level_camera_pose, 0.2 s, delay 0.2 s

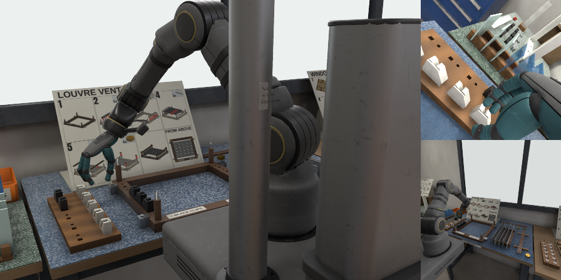R -275 340 904, 0 100 -1, -86 0 -51, 27, tips 13 19 104, 18 59 105, 4 59 105. Base. Camera 421, 0 26 96, 100 1 0
R431585476500600499414500449027t500500500i500500500m500500500 B500500500

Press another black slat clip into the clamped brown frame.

R410587469500600500414500449027
